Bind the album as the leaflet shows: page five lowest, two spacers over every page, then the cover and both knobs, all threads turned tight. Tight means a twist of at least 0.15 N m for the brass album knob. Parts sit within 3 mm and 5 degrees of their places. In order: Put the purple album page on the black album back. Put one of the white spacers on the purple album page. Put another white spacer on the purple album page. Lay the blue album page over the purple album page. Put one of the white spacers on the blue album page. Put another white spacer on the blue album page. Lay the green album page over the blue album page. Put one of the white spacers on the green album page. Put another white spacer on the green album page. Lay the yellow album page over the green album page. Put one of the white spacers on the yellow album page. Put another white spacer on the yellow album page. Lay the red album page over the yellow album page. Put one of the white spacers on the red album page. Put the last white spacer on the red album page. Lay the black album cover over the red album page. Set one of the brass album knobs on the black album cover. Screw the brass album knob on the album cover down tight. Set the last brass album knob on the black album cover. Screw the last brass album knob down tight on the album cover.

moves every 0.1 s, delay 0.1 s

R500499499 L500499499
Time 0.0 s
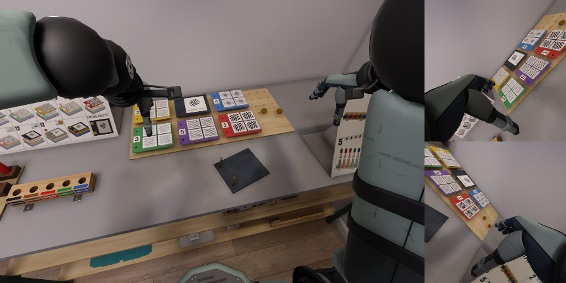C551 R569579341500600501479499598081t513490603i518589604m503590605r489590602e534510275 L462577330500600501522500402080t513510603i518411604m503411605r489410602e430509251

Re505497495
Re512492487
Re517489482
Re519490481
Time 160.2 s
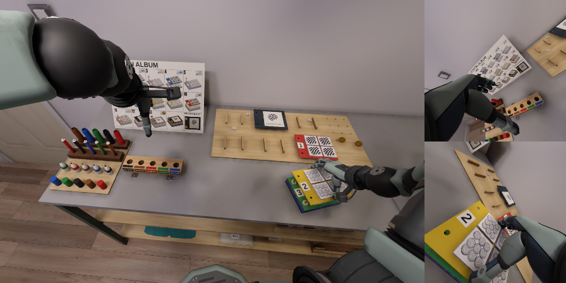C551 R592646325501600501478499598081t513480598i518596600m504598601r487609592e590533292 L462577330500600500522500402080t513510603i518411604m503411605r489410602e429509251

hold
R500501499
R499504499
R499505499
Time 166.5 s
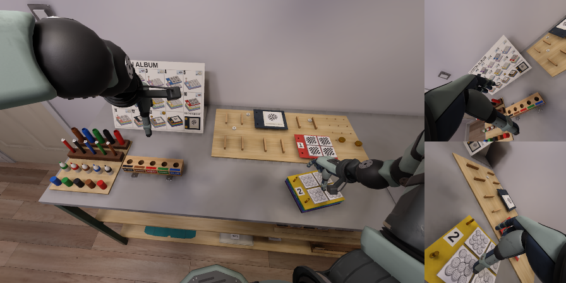C551 R584645333500600502479498598049t512496604i513580604m505537562r491533556e583532296 L462577330500600500522500402080t513510603i518411604m503411605r489410602e429509251

R465504536t500507494i500491488
R463504538501502500500i500491490
R464504538t495494494i501491495
R464504537501502500500t499495490i500496499
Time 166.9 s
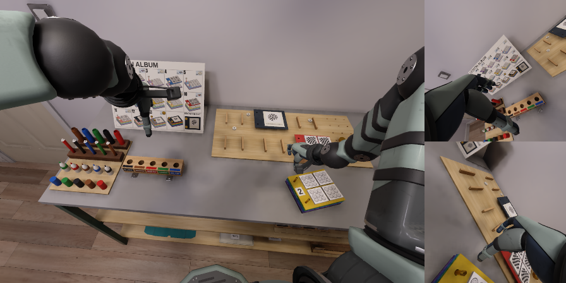C551 R569647350500600502481498598031t514508604i513567591m505537562r491533556e570535304 L462577329500600500522500402080t513510603i518411604m503411605r489410602e429509251

R464505538t499499488i500496500
R464505538501502501500t500505491i501496500
R464504537501502501500t500509495
R464504538501502500500i500498500
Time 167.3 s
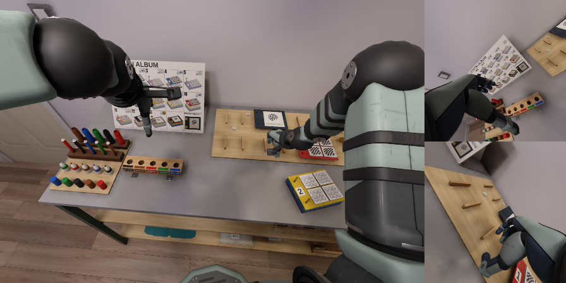C551 R552649368499600503484497599026t513511591i514562592m505537562r491533556e556540310 L462577329500600500522500402080t513510603i518411604m503411605r489410602e429509251

R464504538501502500500t500503499
R463504538502502500500t501503499
R464504538t501503500
R465505537501501500500t500500499i500498500r500500499
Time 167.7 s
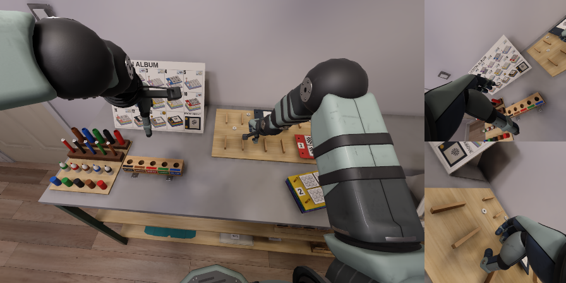C551 R534652387499600505487495599020t514516591i514561592m505537562r491533556e546550315 L462577329500600500522500402080t513510603i518411604m503411605r489410602e430509251

R467504534501502500500t500502500i501496499m500500497r500500498
R470503531i500501500m500499500r500501500
R476502525i500499500
R482502519501500500500i499502500m500500502r500500501
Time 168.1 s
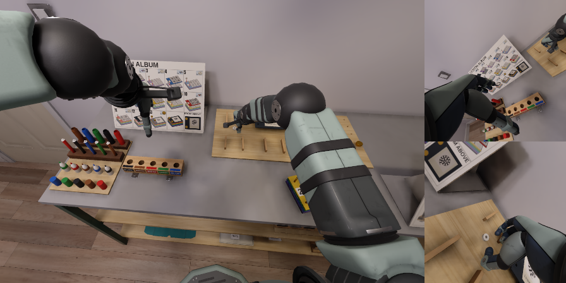C552 R523653399499600505489495599018t514518591i514560591m505536562r491534555e538563317 L462577329500600500522500402080t513510603i518411604m503411605r489410602e430509250

R491500510
hold
Ri500501500
R500499498
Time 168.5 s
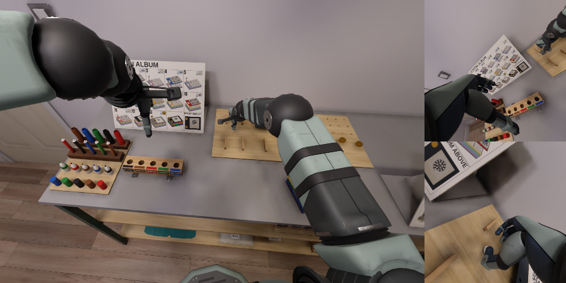C551 R520654402499600505489494599018t514518590i514561591m505537563r491534556e537566317 L462577329500600500522500402080t513510603i518411604m503411605r489410602e430509250

R501500499501501500500
R508507499501502501500
R514514499501502501500
R511517499
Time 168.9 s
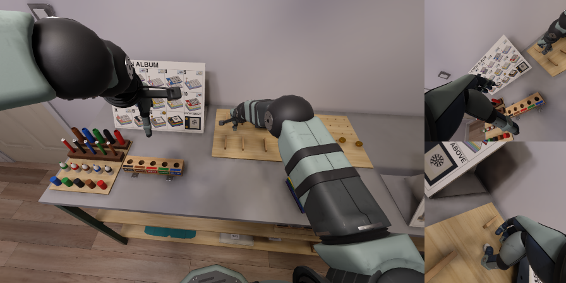C551 R524657402498600507491493599018t514518590i514561591m505537563r491534556e539569318 L462577329500600500522500402080t513510603i518411604m503411605r489410602e430509250

R505517499
R501512499
R499508498
hold
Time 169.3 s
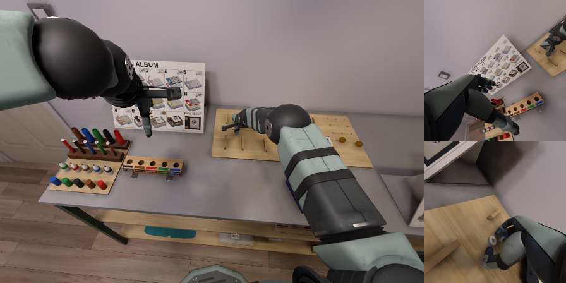C551 R525663402498600507491493599018t513518590i514561591m505537563r491534556e539574318 L462577329500600500522500402080t513510603i518411604m503411605r489410602e430509250

R500503498
Rt501499501
hold
Rt501501501i500499500
Rt501504501i500495500
Rt501508501i501492501
